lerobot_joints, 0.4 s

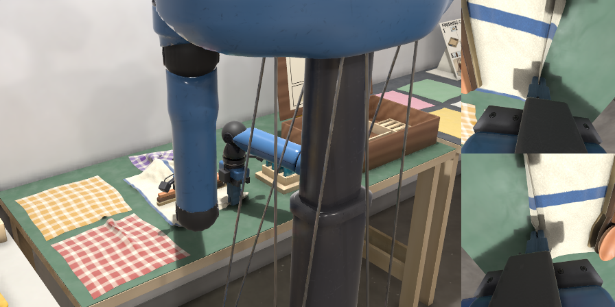R joints -23 -8 107 -1 -98 -67, 369 -95 817, 3 0 -100, 100 1 3, 3. L joints -28 -5 104 -1 -97 -62, 375 63 817, 3 0 -100, -100 0 -3, 3. Torso joints 727. Base. Camera -855 792 1678, 74 -53 -42, -59 -81 -1
{"right_j1.pos": -23.1, "right_j2.pos": -7.8, "right_j3.pos": 107.0, "right_j4.pos": -0.7, "right_j5.pos": -97.6, "right_j6.pos": -67.4, "right_grip.pos": 3, "left_j1.pos": -28.1, "left_j2.pos": -5.0, "left_j3.pos": 104.2, "left_j4.pos": -0.9, "left_j5.pos": -97.4, "left_j6.pos": -62.1, "left_grip.pos": 3, "t1.pos": 726.8, "forward.pos": 0.0, "left.pos": 0.0, "turn_left.pos": 0.0}

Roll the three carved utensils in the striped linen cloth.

{"right_j1.pos": -26.0, "right_j2.pos": -12.6, "right_j3.pos": 111.2, "right_j4.pos": -1.3, "right_j5.pos": -96.2, "right_j6.pos": -64.6, "right_grip.pos": 3, "left_j1.pos": -31.2, "left_j2.pos": -9.3, "left_j3.pos": 108.4, "left_j4.pos": -1.6, "left_j5.pos": -96.8, "left_j6.pos": -59.1, "left_grip.pos": 3, "t1.pos": 726.8, "forward.pos": -0.1, "left.pos": -0.2, "turn_left.pos": 0.0}
